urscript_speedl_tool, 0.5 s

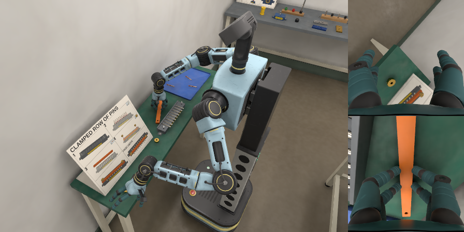R -86 1118 1165, 0 100 0, -100 0 5, 17, tips 19 -16 130, 19 17 131, -19 17 131, -19 -16 130. L -199 1051 493, -46 84 -30, -78 -54 -31, 112, tips 19 66 131, 19 -66 131, -19 -66 131, -19 66 131. Base. Camera 1134, 0 72 70, 100 -1 0

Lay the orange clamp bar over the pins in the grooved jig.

speedl(in_tool([0.021, -0.024, -0.098, 0.00, 0.00, 0.11]), a=5) # right
rq_move(249) # right
set_thumb([0.000, 0.000, 0.000]) # right
set_index([0.000, 0.000, 0.000]) # right
set_middle([0.000, 0.000, 0.000]) # right
set_ring([0.000, 0.000, 0.000]) # right
speedl(in_tool([0.000, 0.000, 0.000, 0.00, 0.00, 0.00]), a=5) # left
rq_move(0) # left
set_thumb([0.000, 0.000, 0.000]) # left
set_index([0.000, 0.000, 0.000]) # left
set_middle([0.000, 0.000, 0.000]) # left
set_ring([0.000, 0.000, 0.000]) # left
set_base([0.000, 0.000, 0.000])
